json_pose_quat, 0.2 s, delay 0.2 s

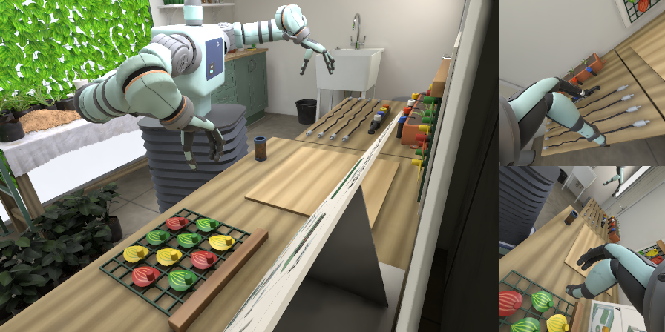R 263 -593 154, 0 0 -100, 48 88 0, 40, tips 13 13 104, 20 65 105, 5 65 105. L 468 -3 224, 0 0 -100, -100 0 0, 81, tips 13 10 103, 18 -89 104, 3 -90 105. Camera 500 -1109 412, -24 86 -45, 97 23 -7
{"right": {"position": [0.263, -0.593, 0.154], "rotation": [0.000, 0.249, 0.968, 0.000], "gripper": 0.040, "thumb": [0.013, 0.013, 0.104], "index": [0.020, 0.065, 0.105], "middle": [0.005, 0.065, 0.105]}, "left": {"position": [0.468, -0.003, 0.224], "rotation": [0.000, 0.707, -0.707, -0.002], "gripper": 0.081, "thumb": [0.013, 0.010, 0.103], "index": [0.018, -0.089, 0.104], "middle": [0.003, -0.090, 0.105]}}

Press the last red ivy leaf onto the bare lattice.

{"done": true}
